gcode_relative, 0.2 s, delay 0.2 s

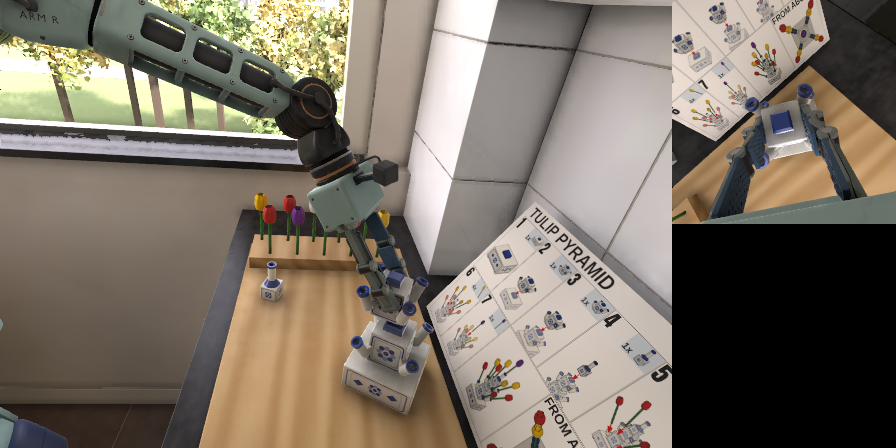R 698 -96 1114, 39 -42 -82, -72 -69 1, 45. Base. Camera 447 -464 1468, 33 80 -51, 94 -34 8

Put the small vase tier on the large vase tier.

G91 G1 X1.3 Y-3.3 Z-6.5 A0.0 B0.0 C0.0 S36.4
